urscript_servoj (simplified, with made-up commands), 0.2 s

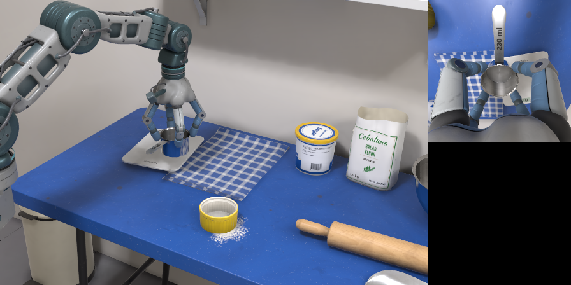R joints -53 -23 49 64 0 67 -59, 281 618 119, 0 0 -100, -71 71 0, 73, tips 0 -46 157, 46 0 157, 0 46 157, -46 0 157. Torso joints 541. Camera 1048 -519 799, -44 77 -46, 87 50 1
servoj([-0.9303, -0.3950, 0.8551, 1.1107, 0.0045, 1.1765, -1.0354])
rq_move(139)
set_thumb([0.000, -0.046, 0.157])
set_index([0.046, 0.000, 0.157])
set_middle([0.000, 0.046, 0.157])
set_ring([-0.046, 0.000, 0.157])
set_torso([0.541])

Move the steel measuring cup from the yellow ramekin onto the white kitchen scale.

servoj([-1.0212, -0.3684, 0.9271, 0.9885, 0.0005, 1.2240, -0.9682])
rq_move(163)
set_thumb([0.000, -0.038, 0.155])
set_index([0.033, 0.002, 0.154])
set_middle([0.000, 0.033, 0.154])
set_ring([-0.033, 0.002, 0.154])
